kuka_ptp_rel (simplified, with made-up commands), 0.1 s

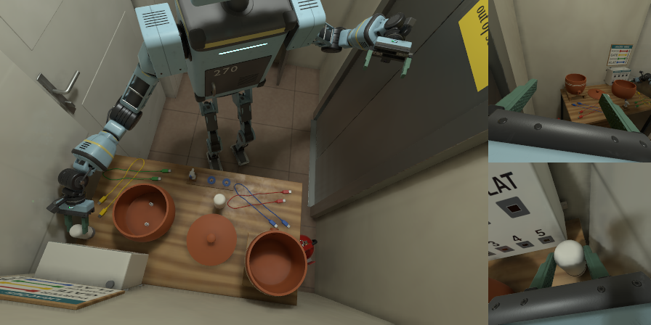R joints 19 37 38 68 -139 48 -21, 429 -760 91, 68 -35 -64, -46 -89 -1, 48. L joints -1 49 61 121 122 -70 135, 342 434 484, 72 -69 -7, -69 -70 -19, 110. Torso joints 489. Base. Camera 725 -266 1103, -32 19 -93, 34 94 7

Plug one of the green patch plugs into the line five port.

R: PTP_REL {A1 -0.01, A2 0.09, A3 0.05, A4 -0.25, A5 0.23, A6 -0.10, A7 -0.25}
R: GRIP(38.4)
